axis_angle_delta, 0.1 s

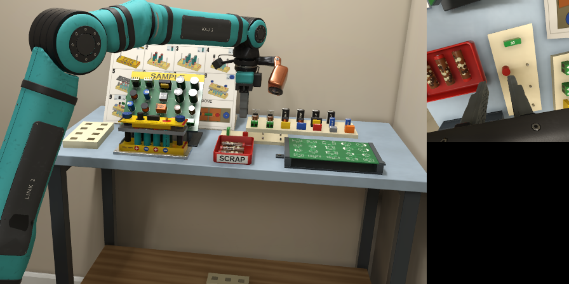R 691 -482 943, 0 0 -100, 100 -3 0, 30. Camera -696 -525 1312, 94 9 -32, 10 -99 3

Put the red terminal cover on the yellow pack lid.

position: 1.4 -0.8 -2.9; rotation: -0.64 -0.76 -0.12 0.3
